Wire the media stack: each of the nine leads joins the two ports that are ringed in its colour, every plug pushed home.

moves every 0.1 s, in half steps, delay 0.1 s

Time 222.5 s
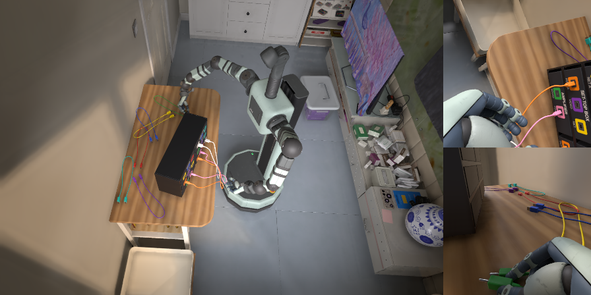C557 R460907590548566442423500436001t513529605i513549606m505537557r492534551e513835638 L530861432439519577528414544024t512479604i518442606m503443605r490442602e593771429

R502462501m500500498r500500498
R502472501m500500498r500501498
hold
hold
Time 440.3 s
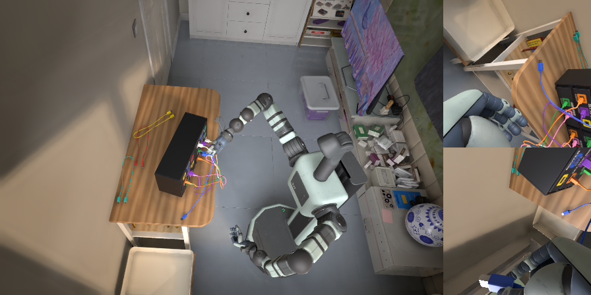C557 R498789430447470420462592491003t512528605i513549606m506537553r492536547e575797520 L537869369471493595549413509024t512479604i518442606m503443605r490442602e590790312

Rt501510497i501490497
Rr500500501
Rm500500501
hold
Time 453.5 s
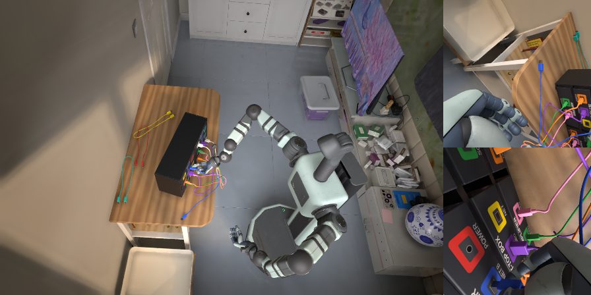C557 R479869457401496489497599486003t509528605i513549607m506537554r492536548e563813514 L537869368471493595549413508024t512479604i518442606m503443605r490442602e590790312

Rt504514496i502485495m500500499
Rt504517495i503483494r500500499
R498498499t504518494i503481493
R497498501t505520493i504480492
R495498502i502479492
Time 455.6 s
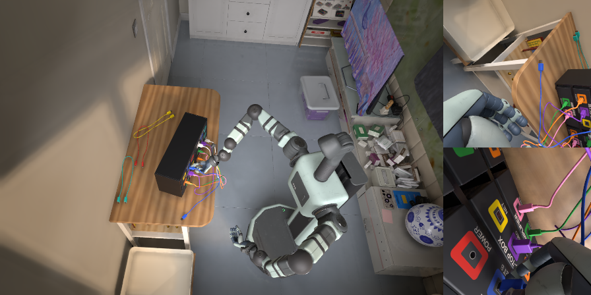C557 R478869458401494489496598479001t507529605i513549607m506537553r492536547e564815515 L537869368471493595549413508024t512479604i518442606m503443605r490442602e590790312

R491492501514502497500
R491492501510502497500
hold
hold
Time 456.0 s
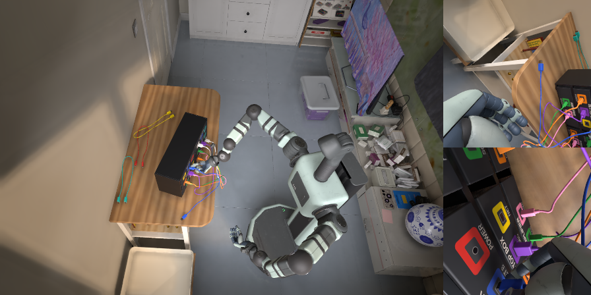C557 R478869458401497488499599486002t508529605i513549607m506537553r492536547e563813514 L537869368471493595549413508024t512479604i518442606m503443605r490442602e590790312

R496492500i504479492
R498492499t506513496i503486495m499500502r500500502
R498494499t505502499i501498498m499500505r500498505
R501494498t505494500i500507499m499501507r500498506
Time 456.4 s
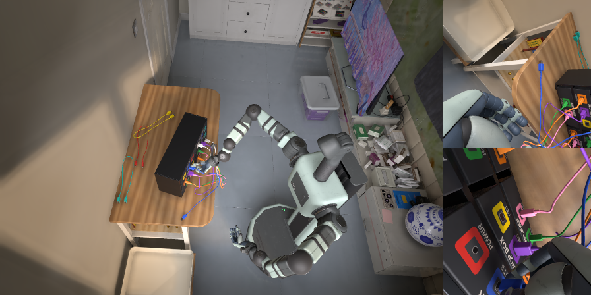C557 R478869458401497489499599486002t509529605i514549607m505537554r492536548e563813514 L537869368471493595549413508024t512479604i518442606m503443605r490442602e590790312

R510494496t504492500i499508498m500500505r500499505
R523498490t503492500i499507498r500500507
R531500487t501496500i499505499m500500502r500500506
R531500487t500499500i499501500r500500503e501508503
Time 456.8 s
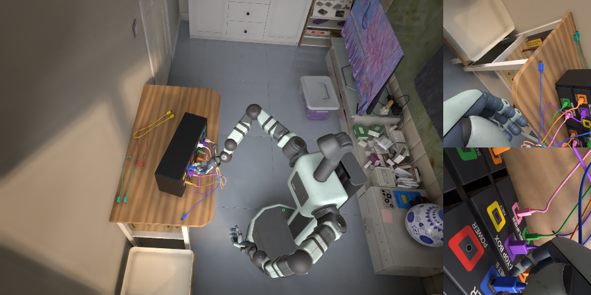C557 R481869456401497489498599486013t513522605i513557605m505537560r492534555e563813514 L537869368471493595549413509024t512479604i518442606m503443605r490442602e590790312

R521500491r500500499
Rm500500501
hold
Rm500499501
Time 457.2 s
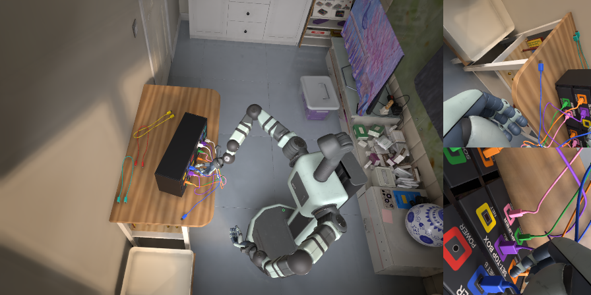C557 R484869455401496489498599486014t513521605i512558605m505537561r492534556e564814515 L537869368471493595549413508024t512479604i518442606m503443605r490442602e590790312

hold
hold
hold
R499500502505480504500t499504500i500497500
R497500503509460506500t499506500i500496500
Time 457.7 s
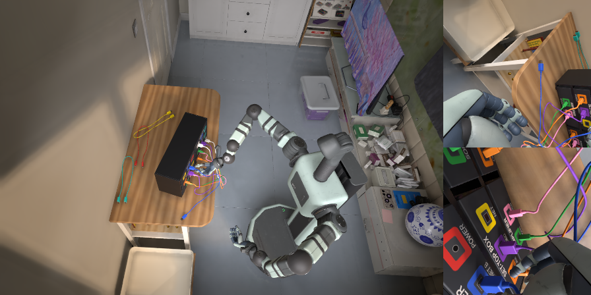C557 R484869455401496487498599487013t513521605i512558605m505537562r492534555e564814515 L537869368471493595549413508024t512479604i518442606m503443605r490442602e590790312

R499498504509462506500i500496500
R501498503507474505500t500506500i500495500
R500498500503486503500t500506500i500495500
R501498498t500505500
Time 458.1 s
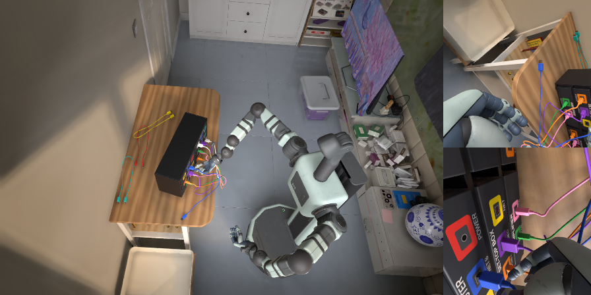C557 R483869455407494464497600492004t512528605i513553605m505536562r492534555e570816520 L537869369471493595549413509024t512479604i518442606m503443605r490442602e590790312

Rt500506500i500495500
Rt500501499i500495500
Ri501495500
Rt500504499i500498499
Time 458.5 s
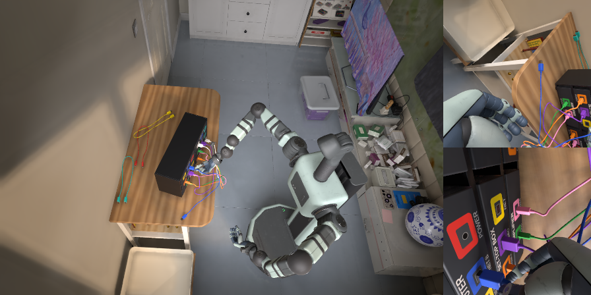C557 R483869455407494463497600492000t512531605i513548606m505536562r492534555e570816520 L537869368471493595549413508024t512479604i518442606m503443605r490442602e590790312

R500498500t501509498i501494498r500500499
Rt501512497i501492497m500500497r500500497
hold
Rt502511496i502490496
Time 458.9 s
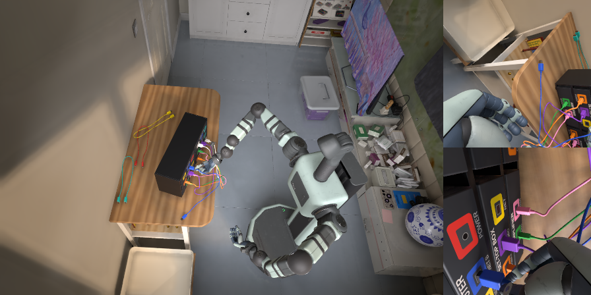C557 R483869455407494463497600492000t512533605i513547606m505537561r492534554e570816520 L537869368471493595549413508024t512479604i518442606m503443605r490442602e590790312

Rt502511496m500500497r500500498
Rt502512496i502489496r500500498
Rt502514495i502488495m500500497r500500498
R498496499501502498500t502516494i502486494m500500497r500500498
R494492498497504497500r500500498
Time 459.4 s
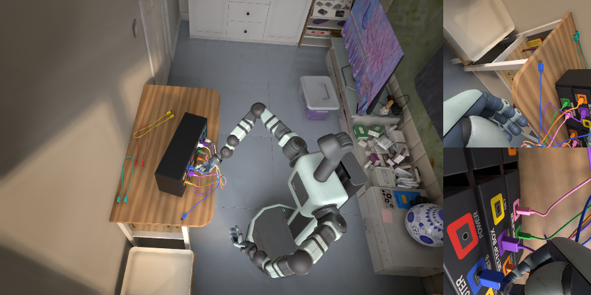C557 R483869455407494463497600492000t512533604i514547605m505537557r492534551e570816520 L537869368471493595549413508024t512479604i518442606m503443605r490442602e590790312

R492490499m500500498r500500498
R488490502m500500498r500501498
R485490505
R482492508
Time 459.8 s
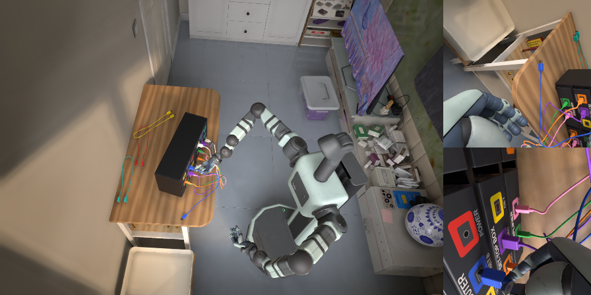C557 R483869454407495464499600491000t511535604i513548605m505537554r492534549e569815519 L537869368471493595549413508024t512479604i518442606m503443605r490442602e590790312

R481492510m500501499r500501499
R478490511499504502500
R478490513
hold
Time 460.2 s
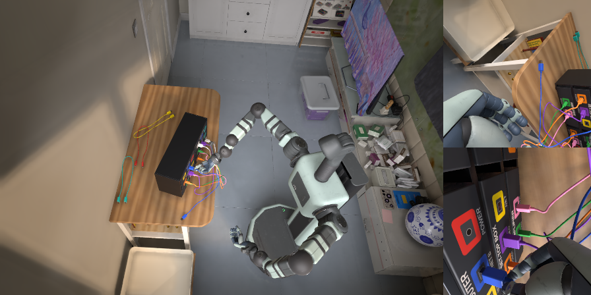C557 R482868454407496463500600491000t511536604i513549606m505538553r492536547e569815519 L537869368471493595549413508024t512479604i518442606m503443605r490442602e590791312

hold
hold
R476494512
hold
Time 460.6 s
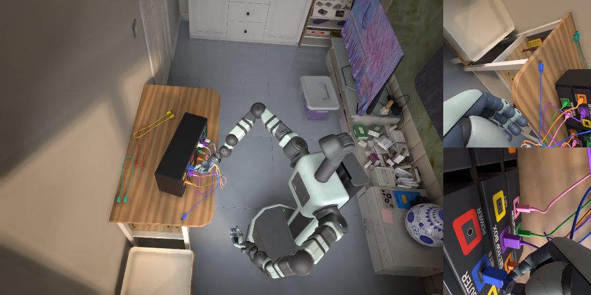C557 R482868454407497463500600490000t511536604i513549606m505538553r492536547e569815519 L537869368471493595549413508024t512479604i518442606m503443605r490442602e590791312

R475494514
hold
R477490514
R483490515
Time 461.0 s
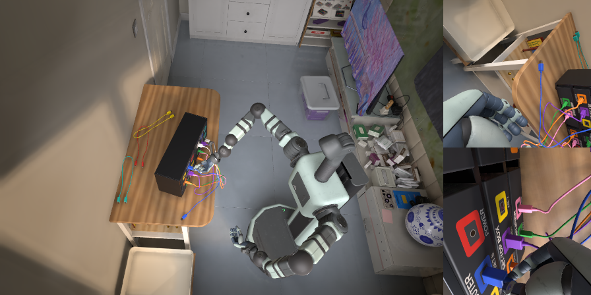C557 R481868455407496464500600490000t511536604i513549605m505538553r492536547e568815519 L537869368471493595549413508024t512479604i518442606m503443605r490442602e590791312

R485490516
R487490516
hold
hold
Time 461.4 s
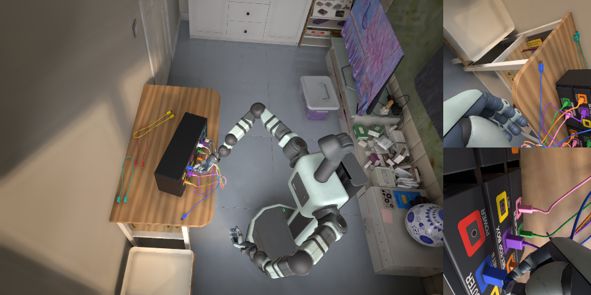C557 R481868455407496463500600490000t511537604i513550606m505538553r492536547e569815519 L537869368471493595549413508024t512479604i518442606m503443605r490442602e590791312

R487492512
R487494510
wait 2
R493498506
R499502504
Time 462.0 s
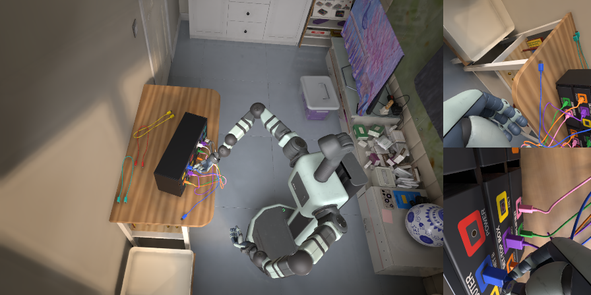C557 R480868455407496464500600490000t511537604i513550606m505538553r492536547e569815519 L537869368471493595549413508024t512479604i518442606m503443605r490442602e590790312

R503504503
R506504502
R508504501
R510504502
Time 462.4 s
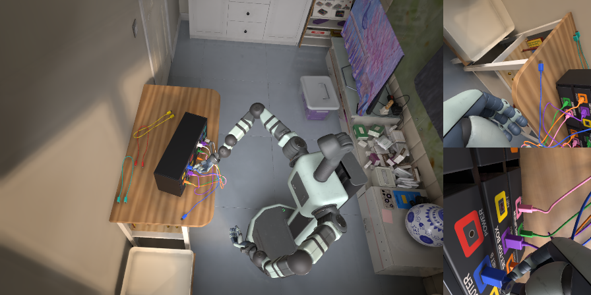C557 R480868455407495465498599490000t511535604i513548605m505538553r492536547e568815519 L537869368471493595549413508024t512479604i518442606m503443605r490442602e590790312

hold
R508502501
hold
hold
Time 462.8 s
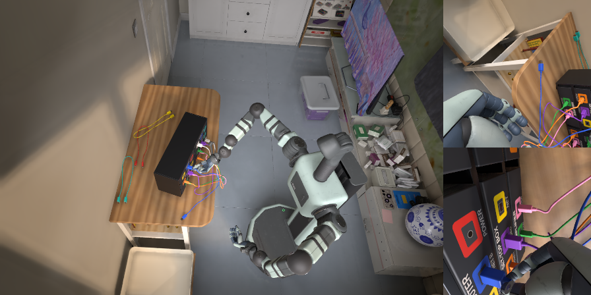C557 R481868455406495465498599490000t512535604i513548605m505538553r492536547e569815519 L537869368471493595549413508024t512479604i518442606m503443605r490442602e590790312

Rt502511495i502488495
R508502501t502501498i501497498m500500503r500499503
Rt501489500i500507500m500498506r500498507
Rt500485500i499511500m500499508r500499506
Rt500485501i499512501r500499505
Rt500491500i499507500m500500504r500500503
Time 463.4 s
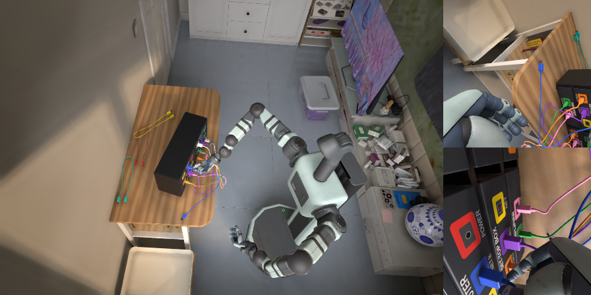C557 R481869455406495465498600490004t513527604i513552605m505536558r492534553e569815519 L537869368471493595549413508024t512479604i518442606m503443605r490442602e590790312

Rt500497500m500500502
hold
hold
R506498500
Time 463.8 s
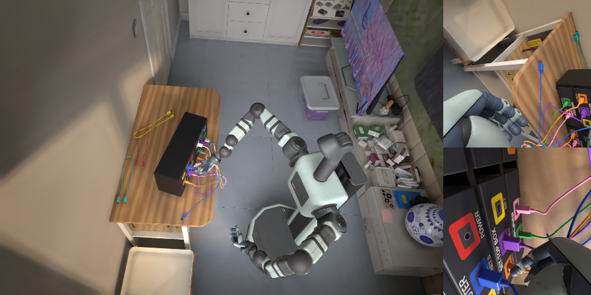C557 R481869455406495465498600490016t512519604i513559605m505536562r492534555e569815519 L537869368471493595549413508024t512479604i518442606m503443605r490442602e590790312

R514496502
R523492503
R537488504
R552484506500498500500
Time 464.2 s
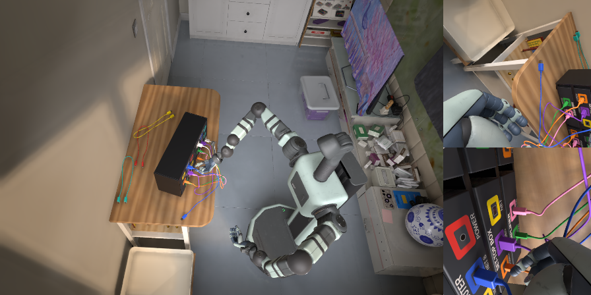C557 R485868456406495465498600490016t512519604i513559605m505536562r492534555e571816521 L537869369471493595549413508024t512479604i518442606m503443605r490442602e590790312

R561478503503494499500
R563472499508488497500
R555468492516480493500
R545464486522472489500
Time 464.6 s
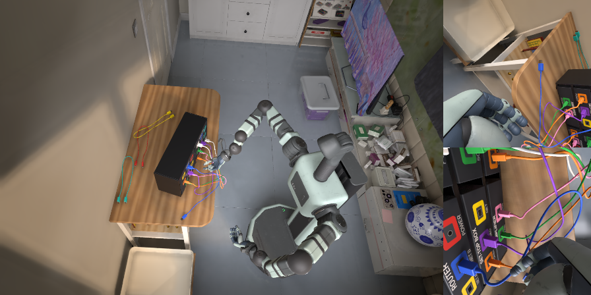C557 R498864456409498459501600494016t512519604i513559605m505536562r492534555e580817526 L537869369471493595549413508024t512479604i518442606m503443605r490442602e590790312

R536464480527466487500
R529468477530462489500
R519474473533460492500
R512480470535460495500
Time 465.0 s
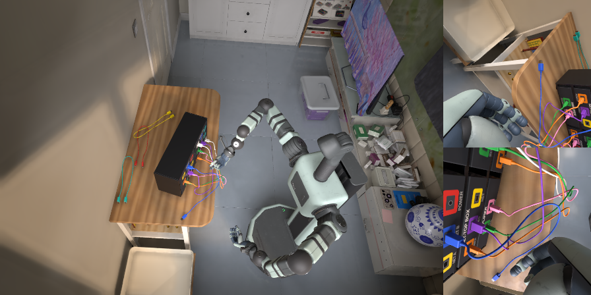C557 R505857451423516438507598517016t512519604i513559605m505536562r492534555e581814526 L537869368471493595549413508024t512479604i518442606m503443605r490442602e590790312

R502488464533460498500
R490500459533460503500
R479512457534462507500e442468451
R467522452532462511500
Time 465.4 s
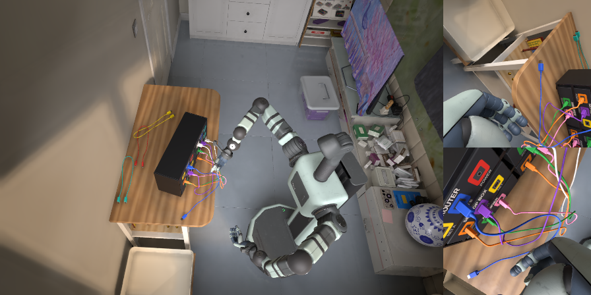C557 R505857443444535425498591542016t512519604i513559605m505536562r492534555e571805519 L537869369471493595549413508024t512479604i518442606m503443605r490442602e590790312

R458530449531460515500
R451538446529462520500
R446542446528464522500
R450540452524470521500
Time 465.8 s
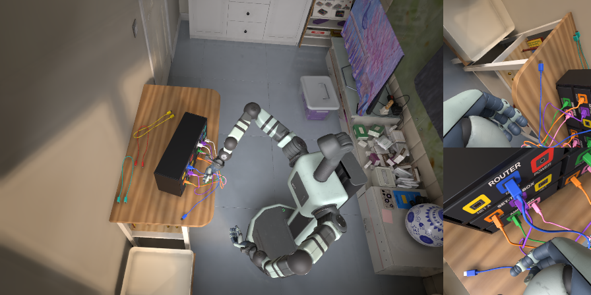C557 R493866430464548420470575559016t512519604i513559605m505536562r492534555e555800502 L537869368471493595549413509024t512479604i518442606m503443605r490442602e590790312

R460534465517478516500
R473524476510484513500
R486512488505490509500
R495502496
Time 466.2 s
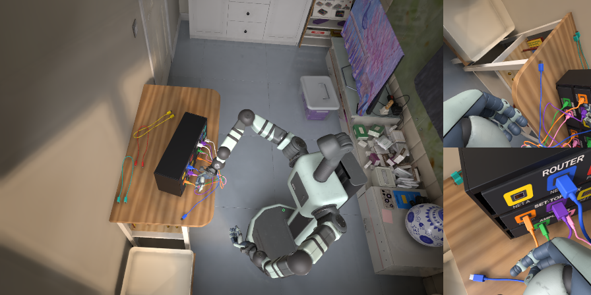C557 R487872424469553421456566561016t512519604i513559605m505536562r492534555e550802495 L537869368471493595549413508024t512479604i518442606m503443605r490442602e590790312

hold
hold
B499504501
B497516504
B494532507
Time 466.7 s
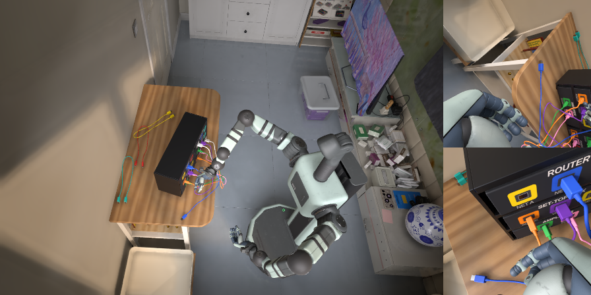C557 R487872423470553421455565561016t512519604i513559605m505536562r492534555e550802494 L537869368471493595549413509024t512479604i518442606m503443605r490442602e591790311

B492543509
B491545509
B492537508
B495522505
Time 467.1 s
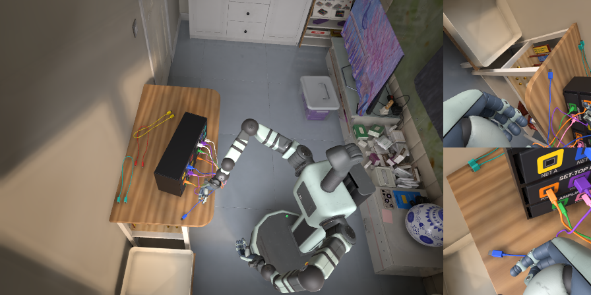C557 R494872403471553420453565560016t512519604i513559605m505536562r492534555e555802476 L546869349468492595549413509024t512479604i518442606m503443605r490442602e601790295

hold
hold
hold
hold
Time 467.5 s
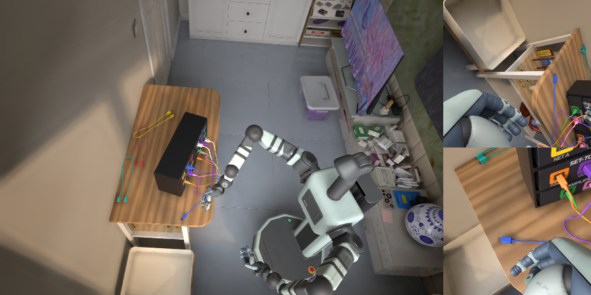C557 R497872398472553420453565559016t512519604i513559605m505536562r492534555e558802471 L549869345468493594548413510024t512479604i518442606m503443605r490442602e604790290

hold
hold
hold
hold
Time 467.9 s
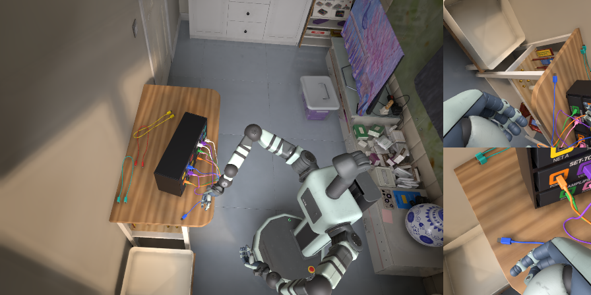C557 R497872397472553420453565559016t512519604i513559605m505536562r492534555e558802471 L549869344468493594549413510024t512479604i518442606m503443605r490442602e604790290

R496508505503498503500
R489516506510498508500
R479528509516496515500
R470540511521494522500
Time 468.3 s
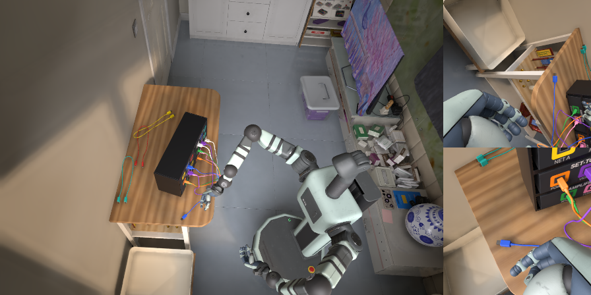C557 R495874399471555421450562561016t512519604i513559605m505536562r492534555e557802470 L549869345468493594549413510024t512479604i518442606m503443605r490442602e604790290

R461552517527492528500
R456560519530492534500
R455564521531490534500
R456560519531492534500
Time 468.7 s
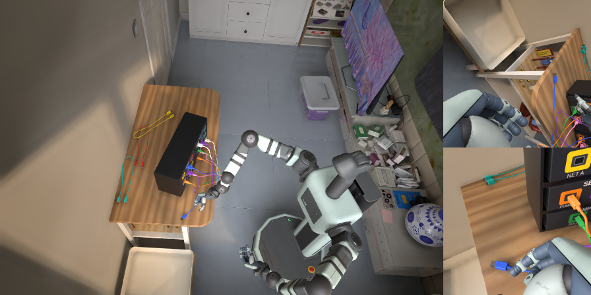C557 R485887403462563432435534568016t512519604i513559605m505536562r492534555e552809461 L549869345468493594548413510024t512479604i518442606m503443605r490442602e604790290

R462554515528492533500
R467548513523494529500
R477534510515496521500
R486520507510498513500
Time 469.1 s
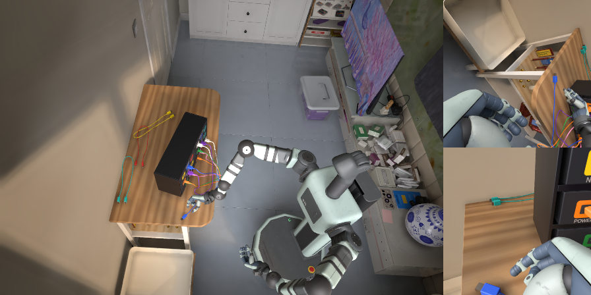C557 R476899406451566443427505568016t512519604i513559605m505536562r492534555e550818453 L549869345468493594548413510024t512479604i518442606m503443605r490442602e604790290

R496508505504498506500
hold
R502498501
hold
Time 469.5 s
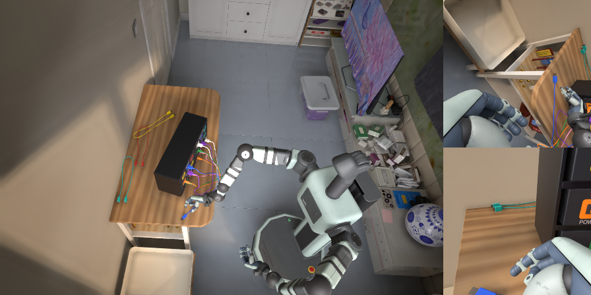C557 R474901407449565444426500567016t512519604i513559605m505536562r492534555e549819452 L549869345468493594549413510024t512479604i518442606m503443605r490442602e604790290

hold
hold
R497504492
R491512485
R484522481
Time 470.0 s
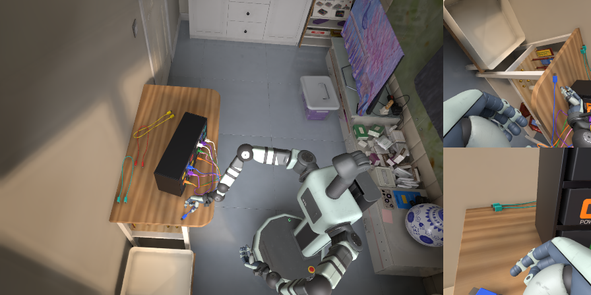C557 R474901406449565444426500567016t512519604i513559605m505536562r492534555e549820451 L549869345468493594549413510024t512479604i518442606m503443605r490442602e604790290

R480528479
R487530484
R494528493
R501524498
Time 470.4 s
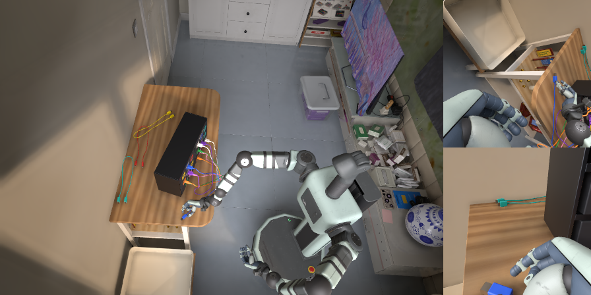C557 R470907402449566444426500567016t512519604i513559605m505536562r492534555e549826445 L549869344468493594548413510024t512479604i518442606m503443605r490442602e604790290

R504516500
R504510501
R501504503
Rt500502500i500499500
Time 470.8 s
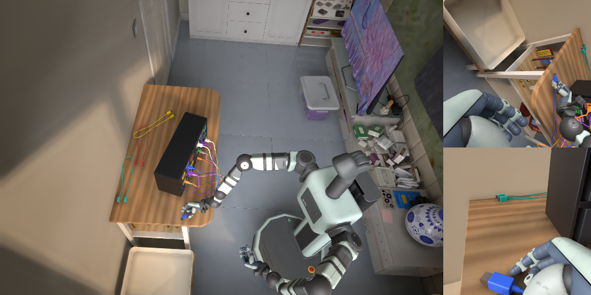C557 R470911402449565444426500568016t513519604i513559605m505536562r492534555e549830443 L549869345468493594549413510024t512479604i518442606m503443605r490442602e604790290

R502504501t500510498i501491498m500500499r500500499
Rt501518496i502484496m500500497r500500497
Rt501519494i503482494
R502500501t500511497i501491498m500500497
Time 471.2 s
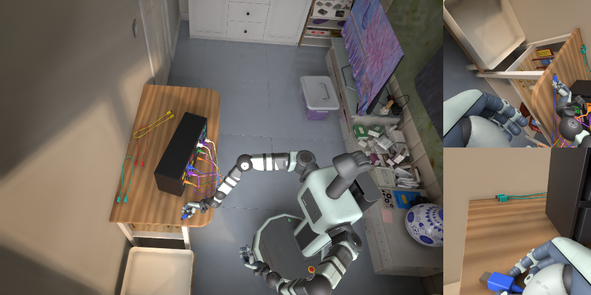C557 R470912402449565444426500568006t514526603i514552604m505536561r492534554e549830443 L549869345468493594549413510024t512479604i518442606m503443605r490442602e604790290

Rt499502500i500499500m500500497r500500498
Rt498495502i499505502r500500498
R502502501t498496501i499504501
R502506501m500500501r500501500
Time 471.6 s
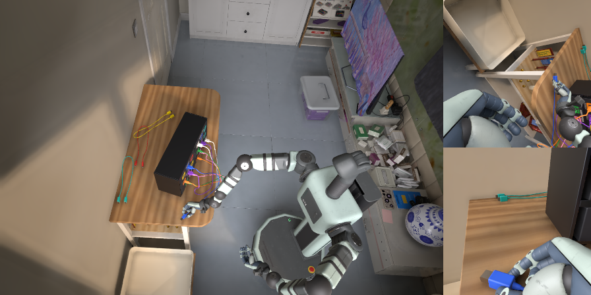C557 R470912402449565444426500568005t515527604i514552604m505537557r492534552e549830443 L549869345468493594549413510024t512479604i518442606m503443605r490442602e604790290

hold
Rt498495501i499504501m500500503r500500502
hold
hold
R502504501t499505499i500497500r500500501
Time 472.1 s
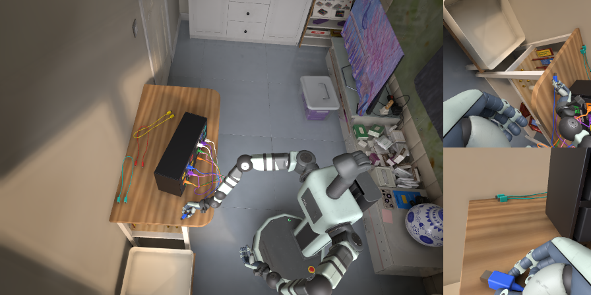C557 R470912402449565444426500568008t515524604i514553604m506536560r492534553e549830443 L549869345468493594549413510024t512479604i518442606m503443605r490442602e604790290

R502502501501498498500t499511497i501492498m500500499r500500499
Rt499515495i501488496m500500497r500500498
hold
Rt500511497i501488496m500500497r500500498
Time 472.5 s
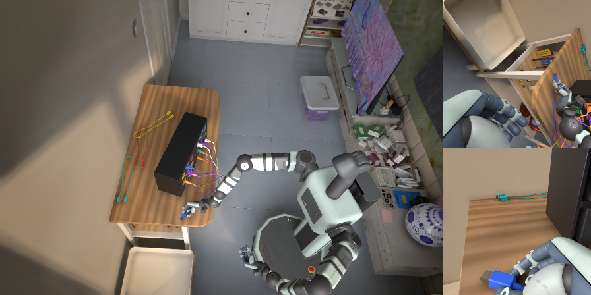C557 R469912402449565444426500567004t514528603i514552604m506536558r492534552e549830443 L549869345468493594549413510024t512479604i518442606m503443605r490442602e604790290

Rm500500497r500500498
R504502500r500500498
Rm500500498r500500498
R504500500
R504494500
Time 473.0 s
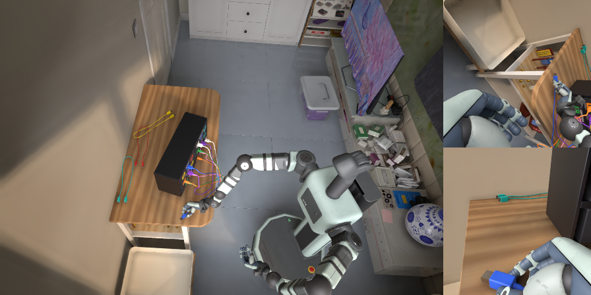C557 R469911402449565444426500567003t514528604i513552604m506537555r492534549e549830443 L549869345468493594549413510024t512479604i518442606m503443605r490442602e604790290

R504484501m500501499r500501499
R502470501t500509497i501491497
R502460501t500504499i501495499m500501499
R502454501t500503499i501497499r500501499
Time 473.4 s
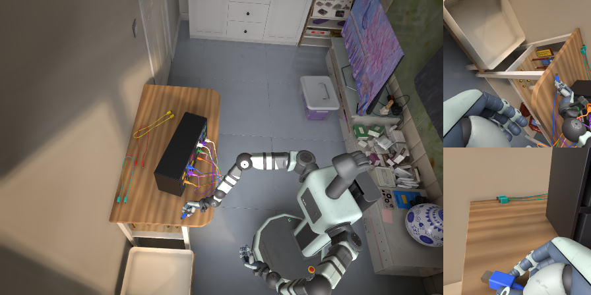C557 R470909402450566444426500567004t514528604i513552604m506537554r492535548e549827444 L549869345468493594549413510024t512479604i518442606m503443605r490442602e604790290

R502462501r500501500
R502474501t500503499m500500501
R502486501t500505499i500495499
hold
